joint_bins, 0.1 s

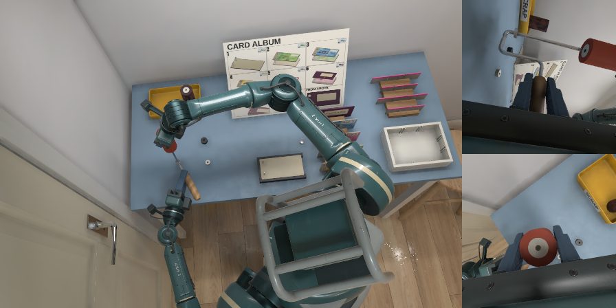R joints 95 16 -81 76 -103 80 -142, 593 -8 1041, 39 18 -90, 40 -92 -1, 44. L joints 17 26 -31 96 -74 32 16, 508 22 895, 46 -89 -2, 2 -1 100, 21. Torso joints 368. Base. Camera 46 183 2119, 29 -24 -93, -76 -65 -7

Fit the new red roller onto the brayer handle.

127 127 127 127 128 127 128 80 128 128 128 128 128 128 128 1 128 128 128 128
